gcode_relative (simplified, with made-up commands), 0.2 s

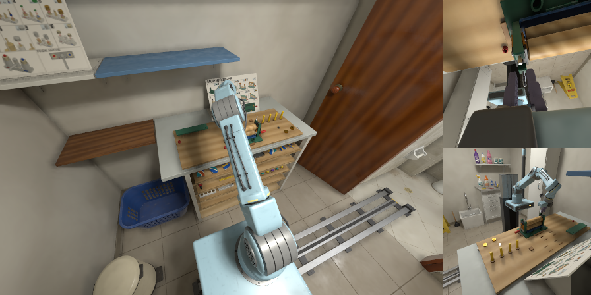R 662 -134 1013, -26 -1 -97, 1 -100 0, 15. Base. Camera 15 156 1543, 65 -25 -72, -35 -94 0

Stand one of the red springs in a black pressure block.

G91 G1 X9.0 Y25.2 Z14.2 A0.0 B-1.9 C-0.1 S27.5
